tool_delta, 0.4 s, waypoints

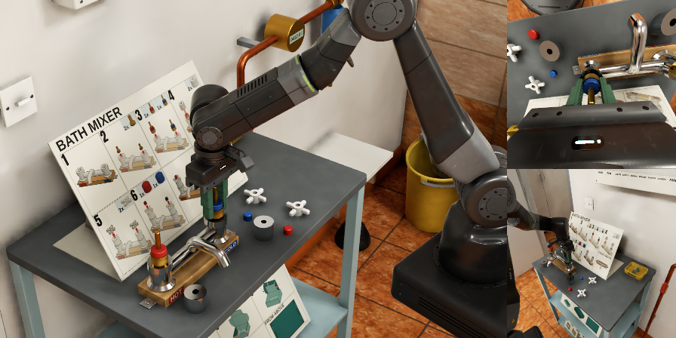R -79 949 1270, 0 100 0, -62 0 -79, 30. Base. Camera 1046, 0 56 83, 100 0 0

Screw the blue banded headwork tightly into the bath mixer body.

R502499500500500603470 B500500500
